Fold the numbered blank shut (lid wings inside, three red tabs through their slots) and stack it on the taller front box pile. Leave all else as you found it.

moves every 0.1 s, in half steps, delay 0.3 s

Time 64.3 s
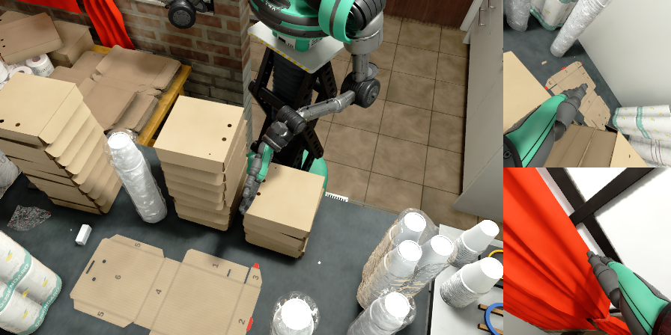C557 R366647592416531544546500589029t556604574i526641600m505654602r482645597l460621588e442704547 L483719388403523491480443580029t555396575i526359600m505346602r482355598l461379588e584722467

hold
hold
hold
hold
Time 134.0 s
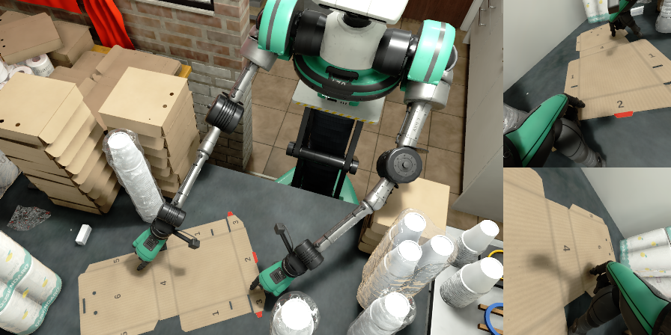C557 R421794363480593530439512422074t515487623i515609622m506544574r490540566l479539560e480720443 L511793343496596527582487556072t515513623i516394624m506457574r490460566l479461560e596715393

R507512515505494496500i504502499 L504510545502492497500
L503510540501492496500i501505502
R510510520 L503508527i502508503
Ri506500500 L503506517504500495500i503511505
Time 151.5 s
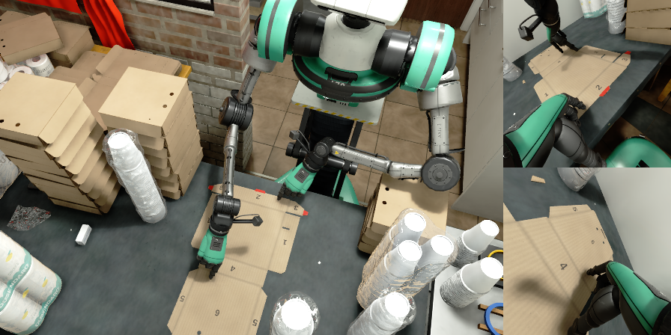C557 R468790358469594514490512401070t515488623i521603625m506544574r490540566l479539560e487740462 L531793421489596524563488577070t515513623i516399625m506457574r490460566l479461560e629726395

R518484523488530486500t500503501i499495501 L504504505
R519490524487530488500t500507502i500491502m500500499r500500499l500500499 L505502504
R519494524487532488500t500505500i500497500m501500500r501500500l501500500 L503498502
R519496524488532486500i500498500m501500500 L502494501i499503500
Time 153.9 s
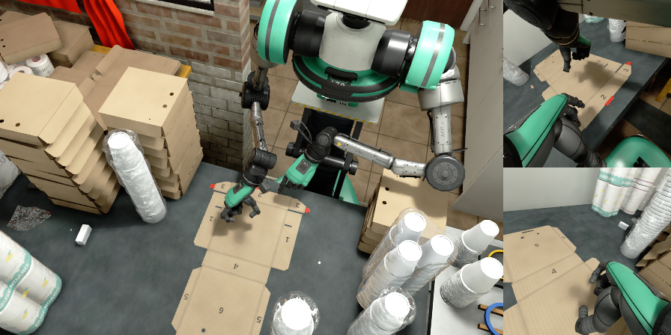C557 R493779384519591462403513481028t516517608i516576607m507544574r491540566l479539560e503752493 L531780422490596524563487577072t515513623i515394624m506457574r490460566l479461560e629721392

R500500503500500500500t500498500i499503501m500500501r500500501l500500501
R500500503i500502501
hold
R502502501 L500504503
hold
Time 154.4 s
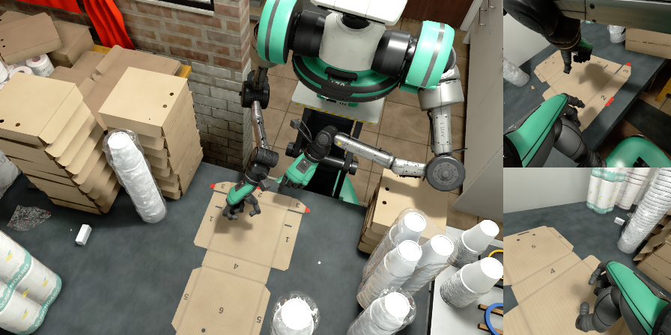C557 R493779385519590462402513483022t516521606i517573607m506544574r490540566l478539560e503752493 L531779422490596524563487577072t515513623i515394624m506457574r490460566l479461560e629721392

hold
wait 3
B497496500
B491489500
L499502504 B484481500
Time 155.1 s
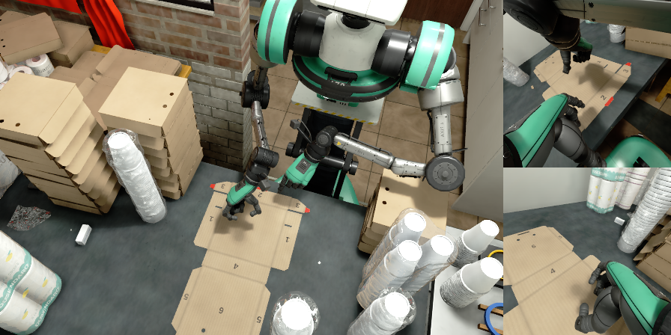C557 R493779385519590462402513483024t516520606i517574608m506544574r490540566l478539560e503752493 L531780422490596524563487577072t515513623i515394624m506457574r490460566l479461560e628721392

B478474501
B473468501
L498500506500500500500 B471465501
B471465500
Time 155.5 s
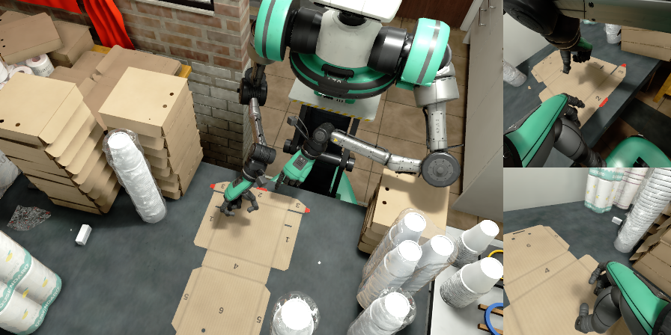C557 R489779392519591462402513483024t516520606i517574608m506544574r490540566l478539560e498752501 L527780429490596525563487577072t515513623i515394624m506457574r490460566l479461560e624721400

R500502500 B473468500
B476472500
B481477501
L499504487 B487484501
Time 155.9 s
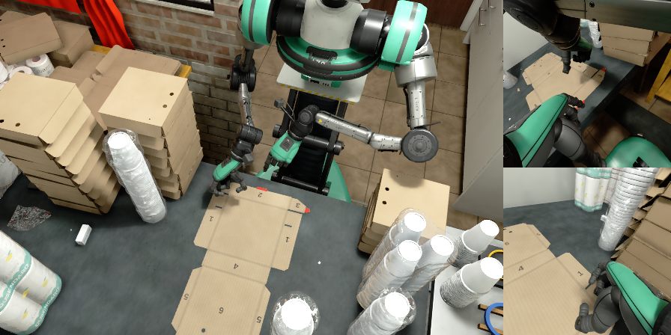C557 R480778411519590461402513483024t516520606i517574608m506544574r490540566l478539560e489752517 L518780448490596524563487577072t515513623i515394624m506457574r490460566l479461560e615721417

B494492500
hold
hold
hold
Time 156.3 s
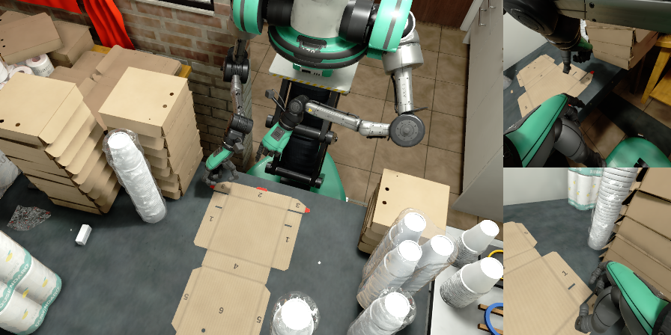C557 R474779417519590461402514483024t516520606i517574608m506544574r490540566l478539560e484752524 L512780454490596525562487577072t515513623i515394624m506457574r490460566l479461560e610721425

hold
hold
hold
hold
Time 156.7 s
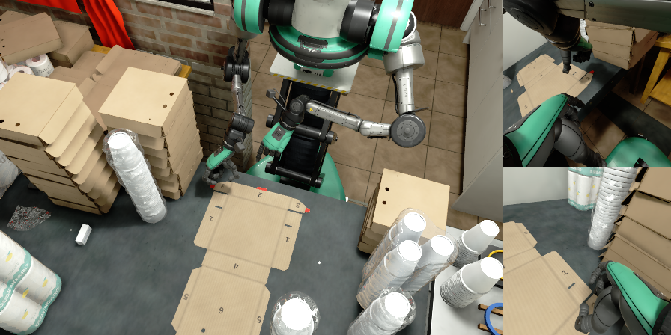C557 R475779417519590462402513483024t516520606i517574608m506544574r490540566l478539560e484752524 L513780454490596525563487577072t515513623i515394624m506457574r490460566l479461560e611721425

hold
hold
hold
hold
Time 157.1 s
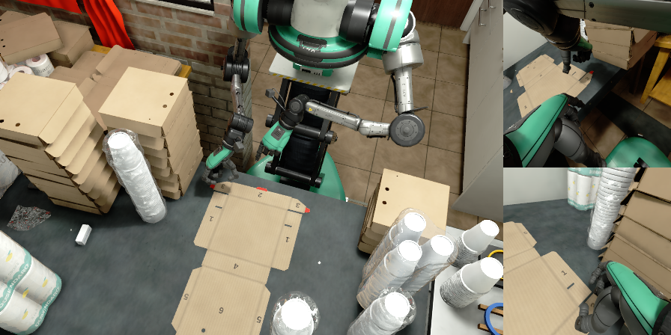C557 R475779417519590462402513483024t516520606i517574608m506544574r490540566l478539560e484752524 L513780455490596525563487577072t515513623i515394624m506457574r490460566l479461560e611721425

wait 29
Le506510509
Le515532526
Le524550542
Le524556552
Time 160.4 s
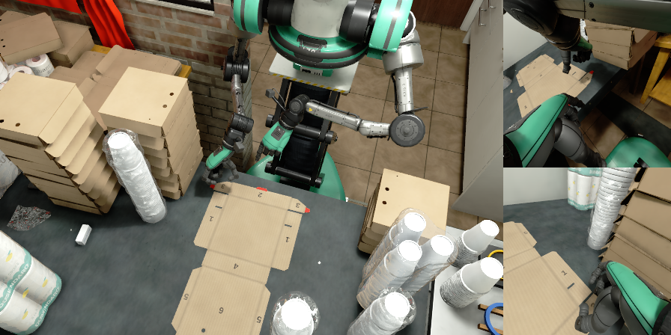C557 R475779417519590462402513483024t516520606i517574608m506544574r490540566l478539560e484752524 L513780455490596525563487577072t515513623i515394624m506457574r490460566l479461560e611722425

Le521554555
Le519550559
Le514548562
Le511544565
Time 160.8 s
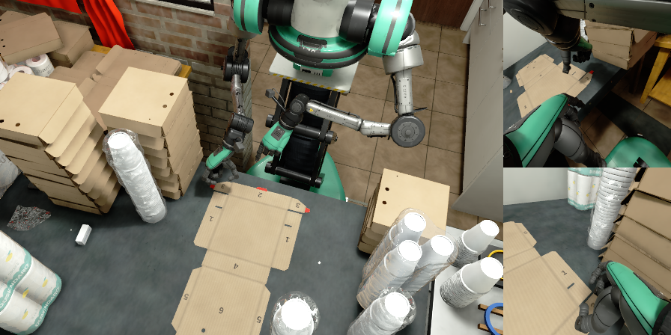C557 R475779417519590462402513483024t516520606i517574608m506544574r490540566l478539560e484752524 L513780454490596525563487577072t515513623i515394624m506457574r490460566l479461560e615732435

Le507542568
Le505540571
Le501536576
Le499526559
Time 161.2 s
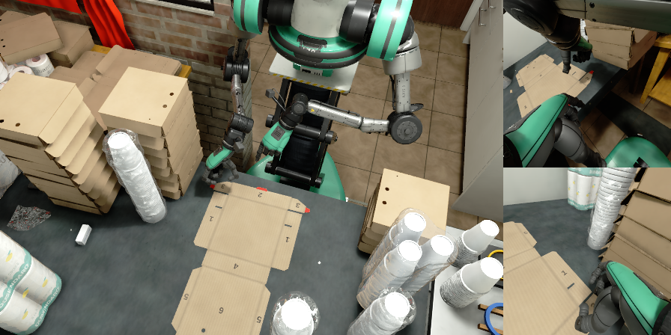C557 R475779417519590462402513483024t516520606i517574608m506544574r490540566l478539560e484752524 L513780455490596525563487577072t515513623i515394624m506457574r490460566l479461560e618742449

hold
hold
hold
hold
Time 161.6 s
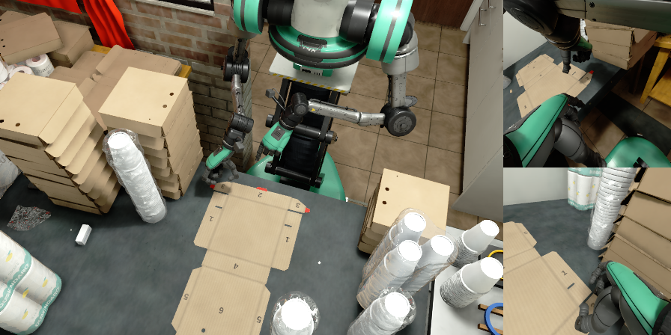C557 R475779417519590462402513483024t516520606i517574608m506544574r490540566l478539560e484752524 L513780455490596525563487577072t515513623i515394624m506457574r490460566l479461560e618747460

hold
hold
hold
hold
L493502455501492506500
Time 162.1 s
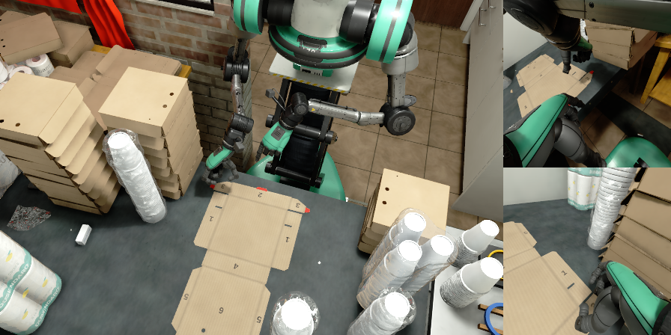C557 R475779417519590462402513483024t516520606i517574608m506544574r490540566l478539560e484752524 L513780455490596525563487577072t515513623i515394624m506457574r490460566l479461560e618747460

L489506410500484510500
L487508389499480512500
L486508391499480512500
L485508392499480512500
L487506393497480510500
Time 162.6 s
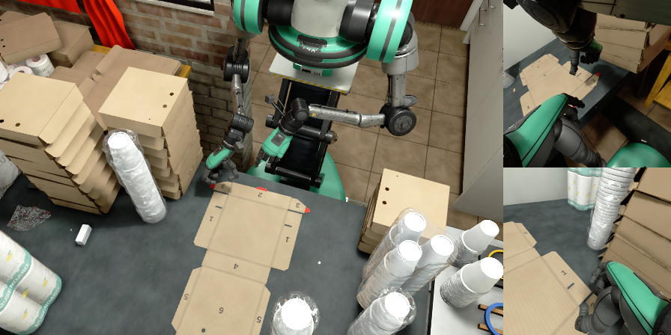C557 R475779417519590462402513483024t516520606i517574608m506544574r490540566l478539560e484752524 L511781443484596524558489581072t515513623i515394624m506457574r490460566l479461560e618746457

L487506393498480513500e484492478
L487508393498480513500e481492476
L488512395499480512500e475494479
L488516402497480510500e472496484
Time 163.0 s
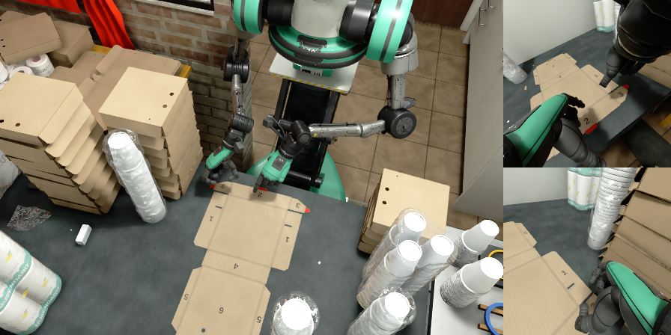C557 R475779417519590462402513483024t516520606i517574608m506544574r490540566l478539560e484752524 L508782420473594520546494589072t515513623i515394624m506457574r490460566l479461560e615745453

L489522417497482510500
L490532436498484509500
L495540456
L497544473
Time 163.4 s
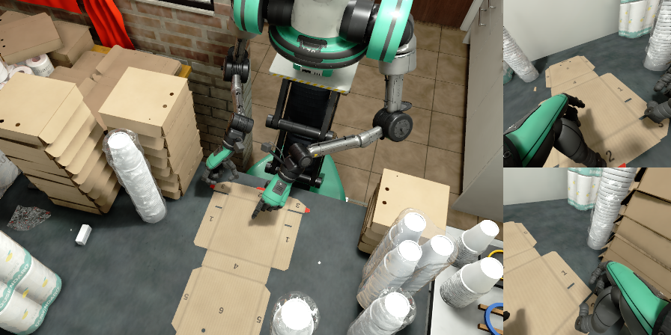C557 R475779417519590462402513483024t516520606i517574608m506544574r490540566l478539560e484752524 L505785398463592515534498594072t515513623i515394624m506457574r490460566l479461560e609744449

L499530487
hold
L499500502
hold
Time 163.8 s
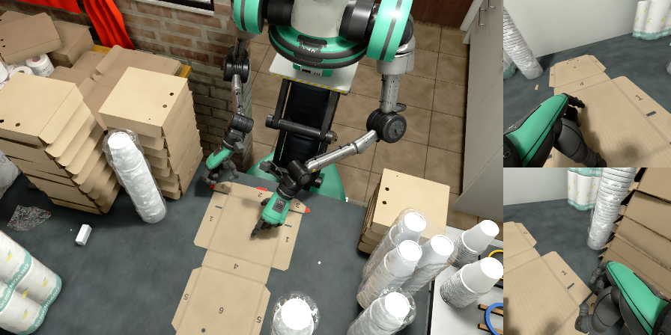C557 R475779417519590462402513483024t516520606i517574608m506544574r490540566l478539560e484752524 L504793389459591513529499596072t515513623i515394624m506457574r490460566l479461560e605744449

hold
hold
L498498499
hold
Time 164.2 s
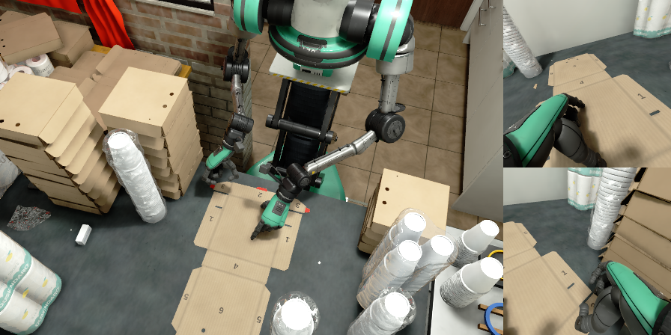C557 R475779417519590462402513483024t516520606i517574608m506544574r490540566l478539560e484752524 L504794389459591512529500596072t515513623i515394624m506457574r490460566l479461560e605744449

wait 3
L500500500
L500506500
L500512500
L500514500
L502516501
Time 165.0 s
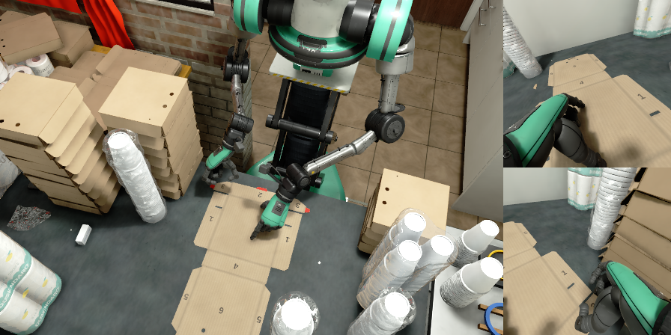C557 R475779417519590462402513483024t516520606i517574608m506544574r490540566l478539560e484752524 L504794389459591512529500596072t515513623i515394624m506457574r490460566l479461560e605744449

L502518501
Lt499499501
hold
Lt499498501
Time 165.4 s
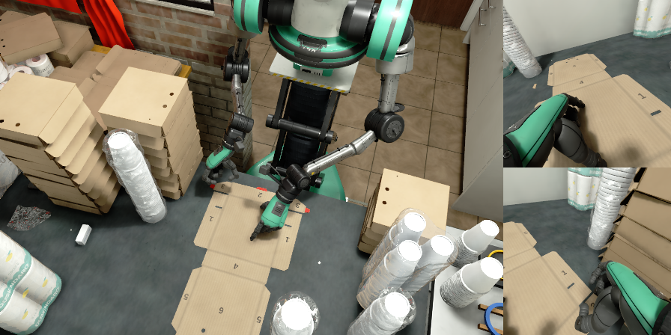C557 R475779417519590461402513483024t516520606i517574608m506544574r490540566l478539560e484752524 L504795389459590512529501596073t516513623i515395624m506457574r490460566l479461560e604744449

hold
L500516503t498498501
hold
hold
hold
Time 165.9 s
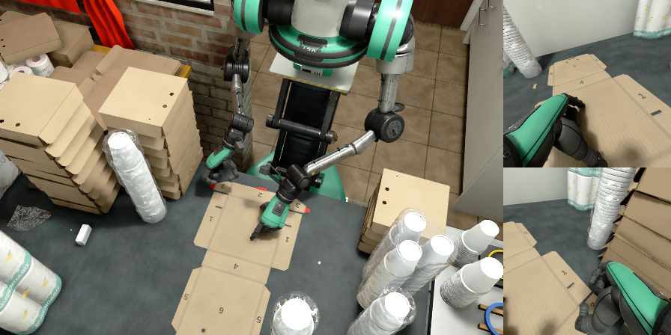C557 R475779417519590462402513483024t516520606i517574608m506544574r490540566l478539560e484752524 L504795389459590512529501596073t516513623i516395624m506457574r490460566l479461560e604744449

Li499501500
L508516509t497498501i499502500
L517516517
L525518523501502498500i500504501
L529518529i500506502
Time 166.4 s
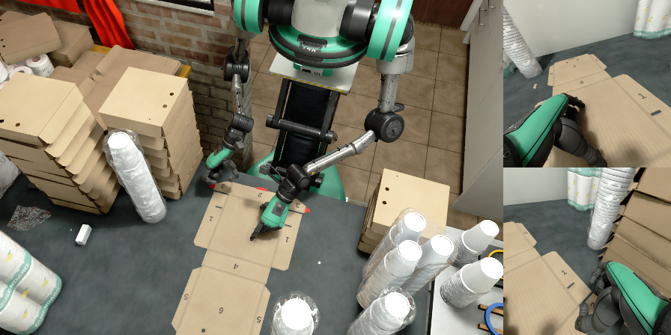C557 R475779417519590462402513483024t516520606i517574608m506544574r490540566l478539560e484752524 L504795389458590511529501596071t516512623i515394623m506457574r490460566l479461560e605744449

L531518528t493501499i499508502
L530518527501502498500t491501499i498510503
L531518525t491501499i498511503
L531518525t491501499i498512503
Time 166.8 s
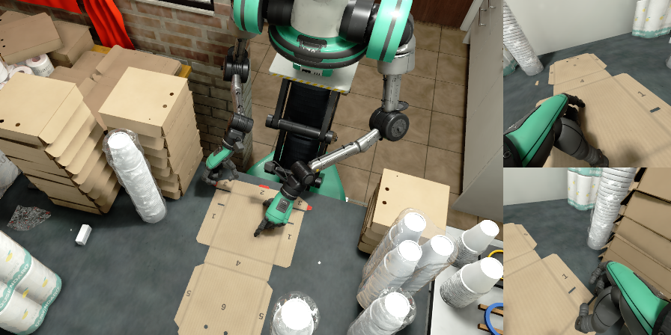C557 R475779417519590462402513483024t516520606i517574608m506544574r490540566l478539560e484752524 L508795393458590512529501596070t519511624i517394623m506457574r490460566l479461560e611745452

L531518525501502496500i498513503
L530518527501504496500t492499499
L525518521i497512502
Lt493497500
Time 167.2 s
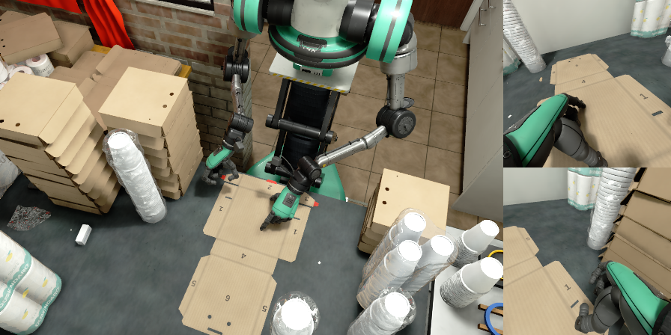C557 R475779417519590462402513483024t516520606i517574608m506544574r490540566l478539560e484752524 L513795398458590512530501595072t516514623i517397625m506457574r490460566l479461560e617746455

L508520506
Lt495496501
Lt494495501i497510502
hold
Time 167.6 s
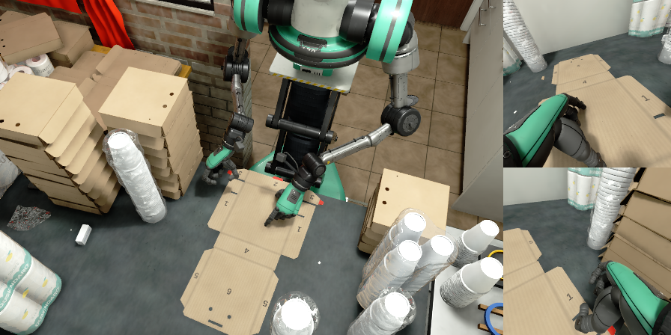C557 R475779417519590462402513483024t516520606i517574608m506544574r490540566l478539560e484752524 L516795400458590512532502595072t514514622i516399625m506457574r490460566l479461560e619745456

L506518505t494495501
Lt494495501
Lt495495501
Lt495494501
Lt496494501
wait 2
Lt497493501
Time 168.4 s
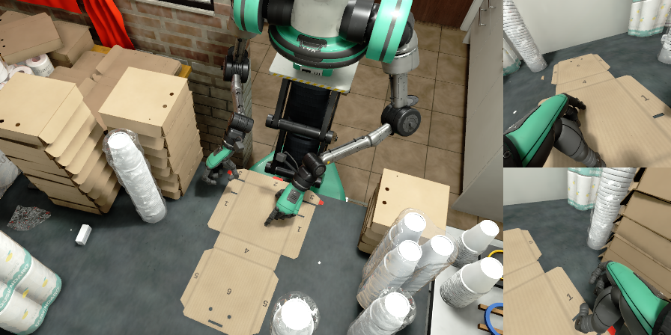C557 R475779417519590462402513483024t516520606i517574608m506544574r490540566l478539560e484752524 L516795400459590513532501595071t514514622i516399625m506457574r490460566l479461560e620745456

Li497510501
L505518504
Lt497493501
Lt497495500
L504516501
hold
Lt495495501
